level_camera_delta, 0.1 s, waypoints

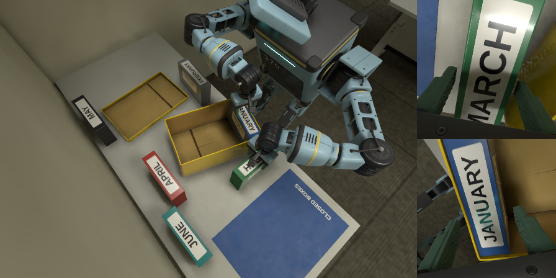R 165 806 555, 10 99 4, -92 11 -37, 65. L 212 878 359, 0 100 0, -63 0 77, 72. Base. Camera 1022, 1 89 46, 100 -1 0

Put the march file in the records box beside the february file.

R499500499500500500500 L500509500500500500500 B500500500
